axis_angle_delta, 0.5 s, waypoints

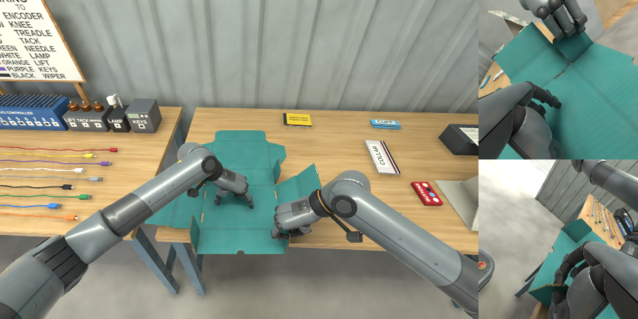R 398 -124 54, 0 5 -100, 1 100 5, 0, tips 18 33 108, 24 49 107, 6 45 64, -14 43 57. L 529 12 16, 1 -2 -100, 1 100 -2, 64, tips 17 10 122, 28 -99 125, 6 -44 75, -13 -40 67. Base. Head 0 46. Camera 127 -1 626, 70 0 -72, 0 -100 0

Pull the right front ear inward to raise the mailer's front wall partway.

right position: 4.1 0.6 1.6; rotation: 0.93 -0.34 0.14 0.1; thumb: 0.3 2.0 -1.1; index: -0.1 -1.5 -1.1; middle: 0.0 0.0 0.0; ring: 0.0 0.0 0.0
left position: -0.1 0.5 -1.0; rotation: 0.96 0.25 -0.08 1.1; gripper: 4.9; thumb: 0.0 -0.1 0.0; index: -0.1 0.9 0.2; middle: 0.0 0.0 0.0; ring: 0.0 0.0 0.0
base: 0.0 0.0 0.0
